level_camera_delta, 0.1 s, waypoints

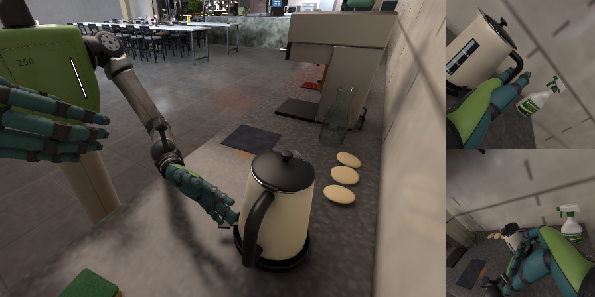R -202 112 258, 44 52 73, 84 6 -54, 96, tips 15 -12 123, 21 106 124, 4 106 125, -13 107 122, -28 104 102. L -92 318 255, -17 4 -99, -99 -1 17, 47, tips 68 -88 87, 35 -146 93, 6 -154 102, -23 -148 93, -50 -124 81. Camera 470, -1 56 83, 100 1 0

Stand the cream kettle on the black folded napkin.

R500500501 L540500470500500500501t500500500i500500500m500497495r500500500l500500500
